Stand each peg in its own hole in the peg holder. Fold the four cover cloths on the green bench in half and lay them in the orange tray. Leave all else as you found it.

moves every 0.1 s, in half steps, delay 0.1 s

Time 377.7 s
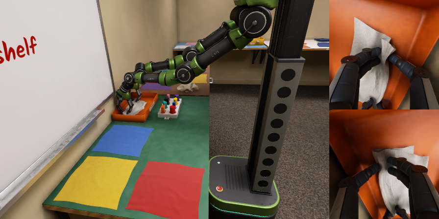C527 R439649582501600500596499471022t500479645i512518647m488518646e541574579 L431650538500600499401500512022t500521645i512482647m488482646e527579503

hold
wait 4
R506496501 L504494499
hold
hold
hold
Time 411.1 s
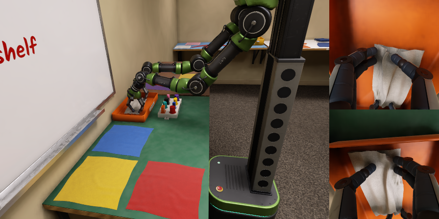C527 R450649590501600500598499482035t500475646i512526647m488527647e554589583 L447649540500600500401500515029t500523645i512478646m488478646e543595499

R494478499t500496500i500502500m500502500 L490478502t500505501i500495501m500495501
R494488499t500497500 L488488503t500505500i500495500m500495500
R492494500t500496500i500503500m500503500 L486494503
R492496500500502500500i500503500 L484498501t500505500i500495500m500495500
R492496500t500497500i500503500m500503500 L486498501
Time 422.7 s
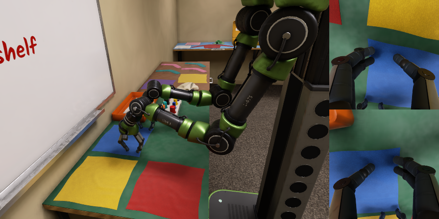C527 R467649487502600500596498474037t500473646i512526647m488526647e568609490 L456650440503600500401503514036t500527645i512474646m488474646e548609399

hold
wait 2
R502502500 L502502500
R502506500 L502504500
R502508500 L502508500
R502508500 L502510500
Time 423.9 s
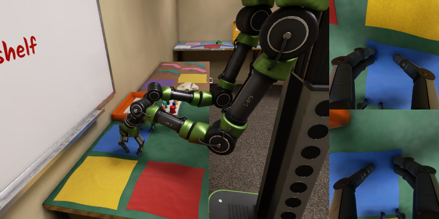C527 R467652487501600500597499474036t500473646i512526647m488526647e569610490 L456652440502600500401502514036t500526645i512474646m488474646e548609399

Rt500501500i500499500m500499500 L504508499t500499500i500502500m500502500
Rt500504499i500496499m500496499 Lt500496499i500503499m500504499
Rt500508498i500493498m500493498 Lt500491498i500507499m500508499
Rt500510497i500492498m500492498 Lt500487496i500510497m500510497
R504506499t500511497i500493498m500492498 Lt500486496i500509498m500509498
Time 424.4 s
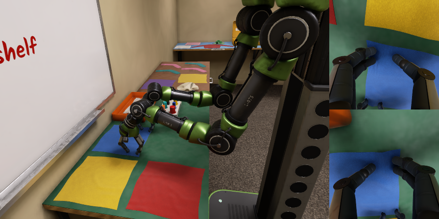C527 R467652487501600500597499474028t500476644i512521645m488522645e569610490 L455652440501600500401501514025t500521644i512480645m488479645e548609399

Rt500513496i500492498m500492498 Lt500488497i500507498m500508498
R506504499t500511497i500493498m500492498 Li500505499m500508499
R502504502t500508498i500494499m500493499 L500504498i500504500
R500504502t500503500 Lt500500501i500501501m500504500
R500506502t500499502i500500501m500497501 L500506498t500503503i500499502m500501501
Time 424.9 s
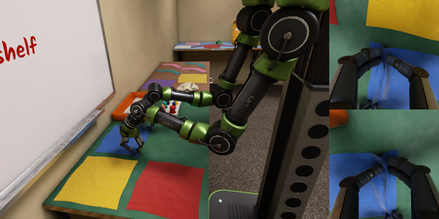C527 R468652487502600500597498474007t500490641i512513643m488516644e569610490 L456653440502600500401502514007t500510641i512487644m488485644e548609399

R500506500500500500500t500496503i500501502m500498501 Lt500504503i500498502m500500502
Rt500496503i500502502m500499502 Lt500504502
Rt500496502 Lt500504502i500497501
Rt500495502i500503501m500500501 Lt500504502i500497501m500499501
Rt500495502i500503501 Lt500505502m500497501
Rt500495502m500501501 Lt500507503i500496502m500498502
R500506502t500496502i500501501m500499501 Lt500504503i500499502m500500502
Rt500499501i500500501 Lt500500501i500500501m500501501
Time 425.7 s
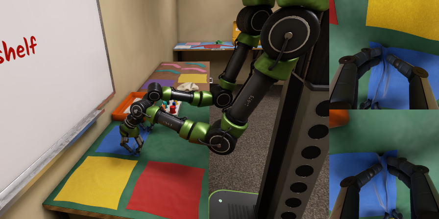C527 R468652487502600500597498474010t500488643i512513645m488516645e568609490 L456652440502600500401502514010t500512643i512486645m488485645e548609399

Rt500504499i500496499m500496499 L500508500t500494498i500505498m500506498
Rt500508497i500493498m500492498 Lt500492497i500507498m500508498
Ri500494498m500493498 Lt500494498i500505498m500506498
Rt500504499i500496499m500494499 L500506498t500499500i500501500m500505499
Rt500501500m500497500 Lt500502502i500499501m500504500
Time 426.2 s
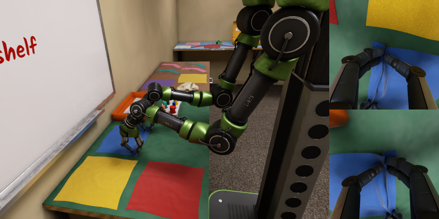C527 R468652487502600500597498474004t500492642i512512645m488513645e568610490 L456652440503600500401503514001t500506642i512491644m488485645e548609399

Rt500499501i500497500m500501501 Lt500504502i500498501m500502500
Rt500498501i500498500m500502501 Lt500504502i500497502m500502501
Rt500498501i500499501
Rt500497501m500503501 Lt500504502m500501501
Ri500500501
Rt500497502 Li500498501
Ri500501501m500503501
Rt500500501i500499500m500501500 L500506500t500501500i500500501m500504500
R500506500t500503499i500496499m500498500 L500504500t500497499i500502499m500506499
R502504500 Li500502499
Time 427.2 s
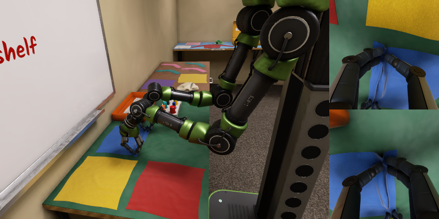C527 R468652487502600500597498474006t500490644i512513646m488513645e568610490 L456652440503600500401503514005t500509644i512490646m488485646e548609399

Li500502499
L500502498m500506499
Ri500496499m500498499
Lt500499500
R500502502 Li500502500m500505499
Rm500499500 Lt500498500
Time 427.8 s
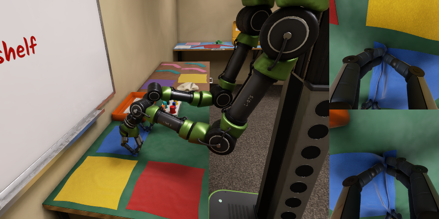C527 R468652487502600500596498474004t500491643i512513645m488510645e568610490 L456652440503600500401503514000t500506644i512491645m488489646e548609399

L500502500m500505499
R500504500 Lt500498499i500502499
Lt500498499i500503499
Ri500495499 Lm500504499
Rt500502499 Lt500498499
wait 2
R500498500 L500498500500500502500
R500492500 L498492500
R498484500501498504500 L498482500501500504500
R498474500m500499500 L498472500501500506500
R500468500501500506500 L500468502
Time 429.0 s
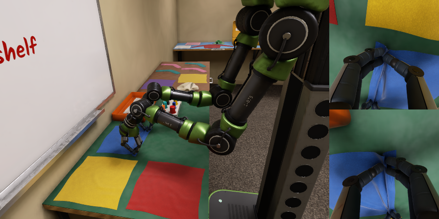C527 R467651487502600500597498474003t500491643i512512646m488510645e568610490 L455651440502600500401502514000t500506643i512492645m488492645e548609399

R500466498501500506500 L500466502501500506500
R498466498 L500468502499500506500
R498468498501500504500t500502500 L498468500
R498472498501500504500 L498474500499500504500
R500478500 L498478500501500504500
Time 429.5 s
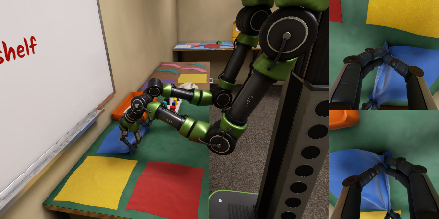C527 R466645487498600501597502474003t500491643i512512646m488509645e568609489 L455645440498600500401498514000t500506643i512492645m488492645e549609399

R500486500t500503499 L500486502
Ri500495499m500499500
hold
Ri500494498
Rt500503499
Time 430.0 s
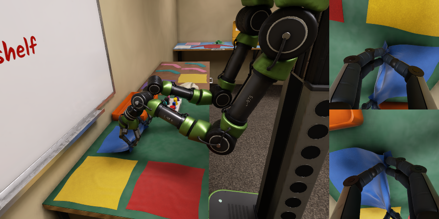C527 R466642487497600501597503474002t500492644i512512647m488509645e568609489 L454642441496600501401496514000t500506643i512492645m488492645e548609399

Rm500499500
hold
Ri500498500
Rt500502500
Rm500499500
hold
Ri500497499m500498500
Rt500503499
hold
hold
Rm500498499
Ri500496499
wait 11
R500490500501500504500 L500490500500500502500
R496480501501500506500 L496480501501500504500
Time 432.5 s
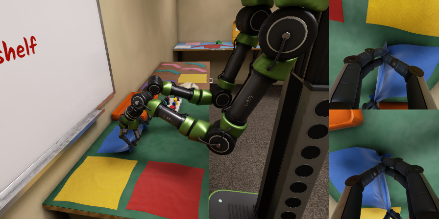C527 R466642487497600501597503474000t500494644i512507646m488507645e568609489 L454642441496600501401496514000t500506643i512492645m488492645e548609399

R488462502502502510500 L490462502502500508500
R480446504502502512500 L484446503502498512500
R474426505503504516500 L476428505501498516500
R471414506506504519500 L473416505502498518500
R469408506506504521500 L471408506502498520500
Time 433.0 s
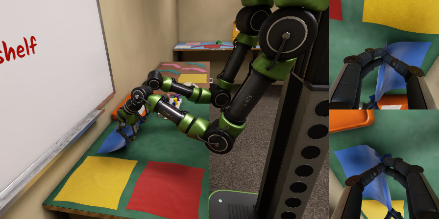C527 R462633488489599503596511473000t500494644i512507646m488507645e566609489 L451633441489599501401489513000t500506643i512492645m488492645e547608400

R467408507506504521500 L471408506502498520500
R467410509506504519500 L471412506502498520500
R469412508505504517500 L471414506502498518500
R469414508505502517500 L471418506502498518500
R469416506505502517500 L471416506502498518500
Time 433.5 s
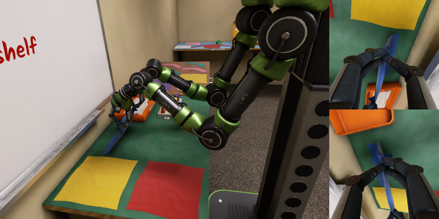C527 R455614490476597507592525471000t500494644i512507646m488507645e561606488 L444615443475597503404475511000t500506643i512492645m488492645e543606403

R469418506505502517500 L473418505502498518500
R473420505505502515500 L475418507503498516500
R478420504505502513500 L481420506503498514500
R484422503504502511500 L486422503502498512500
R492424502504502509500 L492424502500498510500
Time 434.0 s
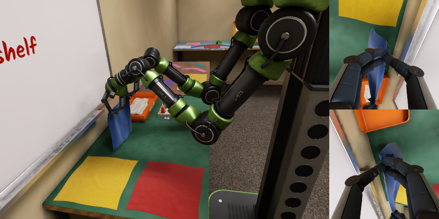C527 R448596491465593511588537471000t500494644i512507646m488507645e552602487 L438596444464593504407464509000t500506643i512492645m488492645e536602407

R498426500 L498426500
R502430500501502506500 L500432500499498504500
R502438500 L502440500501498504500
R502454500 L502454500
R502468500 L502466500
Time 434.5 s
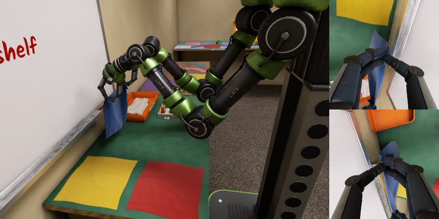C527 R447583491461591513587541471000t500494644i512507646m488507645e547599486 L437584444460592503409460508000t500506643i512492645m488492645e532599410

R502482500
hold
hold
hold
hold
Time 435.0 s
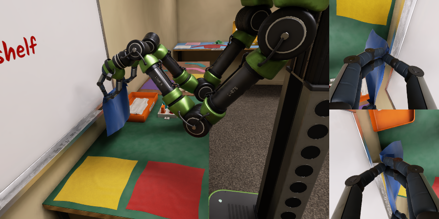C527 R447580491461591513586541471000t500494644i512507646m488507645e545597486 L437581444460592504409460508000t500506643i512492645m488492645e530597411

hold
hold
hold
hold
hold
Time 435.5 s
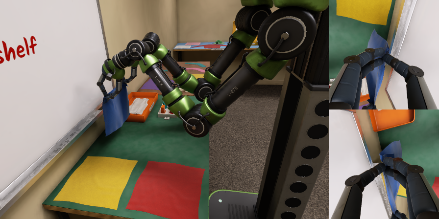C527 R447581491461591513586541470000t500494644i512507646m488507645e545597486 L437581444460592504409460508000t500506643i512492645m488492645e530597411

hold
hold
hold
hold
hold
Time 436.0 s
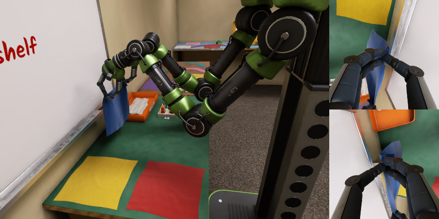C527 R447581491461591513586541470000t500494644i512507646m488507645e545597486 L437581444460592504409460508000t500506643i512492645m488492645e530597411

hold
hold
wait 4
B500496500
B500488500
B500477500
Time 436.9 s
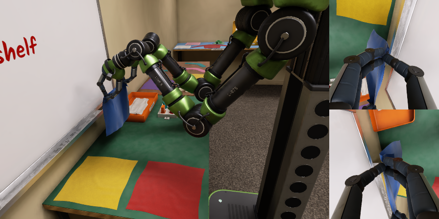C527 R447580491461591513586541471000t500494644i512507646m488507645e545597486 L437581444460592504409460508000t500506643i512492645m488492645e530597411

B500467499
B499457499
B499448499
R505498503 B499440499
L504496499 B500435498
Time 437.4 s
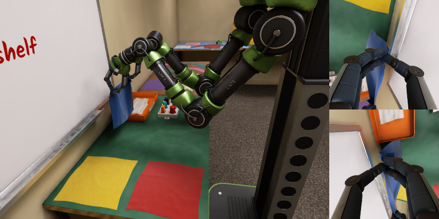C527 R451581509461591513586541470000t500494644i512507646m488507645e549597504 L441581462460592504409460508000t500506643i512492645m488492645e534597429

R502498502 B500432498
B500430498
B499429499
B499431499
B499434499
